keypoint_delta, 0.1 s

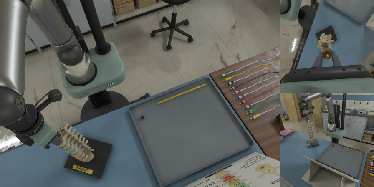R -297 565 171, 0 100 0, 80 0 -60, 29. Base. Camera 904, -6 87 48, 100 7 0

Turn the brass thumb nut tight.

R501500500530500488469500510 B500500500
